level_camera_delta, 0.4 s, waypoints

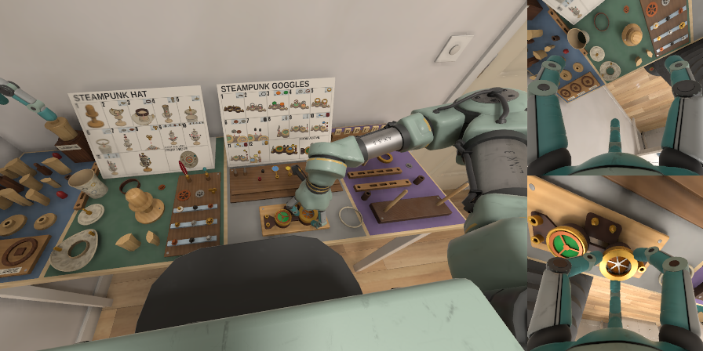R 133 535 270, 0 100 0, 100 0 -3, 51, tips 0 -29 146, 32 19 146, -30 18 146. L -473 205 288, 0 100 0, 99 0 14, 142, tips 0 82 147, 71 -41 147, -71 -41 147. Base. Head -8 52. Camera 1388, 0 79 61, 100 0 0

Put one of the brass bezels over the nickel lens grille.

R502502504500619500485t500517494i474487490m526487489 L500500500500500500500 B500500501
